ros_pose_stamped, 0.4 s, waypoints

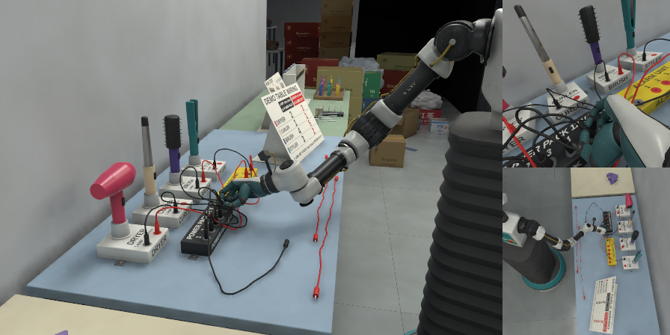R 409 -675 851, 73 -35 -59, -42 -91 2, 0, tips 20 36 106, 19 56 108, 6 45 62, -10 43 55, -22 42 51. Base. Camera 1298 6 1379, -79 -51 -34, -55 84 0
pose: {position: {x: 0.4094, y: -0.6753, z: 0.8505}, orientation: {x: 0.873, y: -0.187, z: 0.439, w: 0.105}}
gripper: {position: 0.0000}
thumb: {thumb_x: 0.0196, thumb_y: 0.0364, thumb_z: 0.1058}
index: {index_x: 0.0191, index_y: 0.0563, index_z: 0.1084}
middle: {middle_x: 0.0061, middle_y: 0.0449, middle_z: 0.0622}
ring: {ring_x: -0.0104, ring_y: 0.0435, ring_z: 0.0554}
little: {little_x: -0.0219, little_y: 0.0416, little_z: 0.0509}
base: {forward: 0.0000, left: 0.0000, turn_left: 0.000}

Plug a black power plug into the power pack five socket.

pose: {position: {x: 0.4069, y: -0.6752, z: 0.8511}, orientation: {x: 0.873, y: -0.190, z: 0.437, w: 0.104}}
thumb: {thumb_x: 0.0203, thumb_y: 0.0553, thumb_z: 0.0945}
index: {index_x: 0.0225, index_y: 0.0363, index_z: 0.0945}
ring: {ring_x: -0.0106, ring_y: 0.0438, ring_z: 0.0549}
little: {little_x: -0.0211, little_y: 0.0408, little_z: 0.0509}
base: {forward: 0.0001, left: 0.0001, turn_left: 0.000}
